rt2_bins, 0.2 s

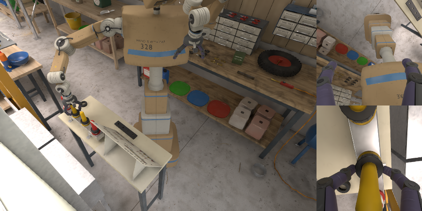R 243 -579 959, 0 0 -100, 60 -80 0, 49, tips 0 -33 146, 0 32 146. L 290 154 1422, -27 1 -96, 0 -100 -1, 126, tips 0 75 146, 0 -74 147. Base. Camera 1129 -61 1962, -68 5 -73, 5 100 2

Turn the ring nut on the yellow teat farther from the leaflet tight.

0 128 128 128 128 128 103 187 128 128 128 128 128 128 128 128 128 128 128 128 0 128 128 128 128 128 128 128 128 128
